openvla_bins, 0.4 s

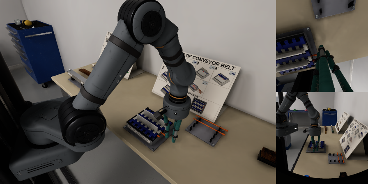R 146 191 693, 1 84 54, 97 13 -22, 24. Base. Camera 589, -1 -84 -55

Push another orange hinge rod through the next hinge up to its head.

122 125 133 128 128 128 47 128 128 128
